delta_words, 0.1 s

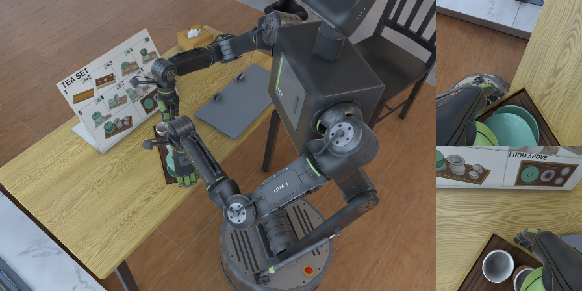R -171 1036 911, 12 77 -63, -15 64 76, 96, tips 15 -25 116, 21 118 116, 4 119 117, -12 119 114, -28 115 94. L -125 1043 745, -22 78 59, -26 -63 73, 96, tips 15 24 116, 21 -119 116, 4 -119 117, -13 -119 114, -28 -116 93. Base. Camera 1158, 1 78 62, 100 -1 0

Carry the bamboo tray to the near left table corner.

R right 1 down 1 near 17 tipnear 3 tipright 1t500500500i499494503m499476505r500492503l500501498 L left 5 up 2 away 10 tipaway 3 tipleft 1t500500500i499507503m500525505r500509503l500500500 B538468556
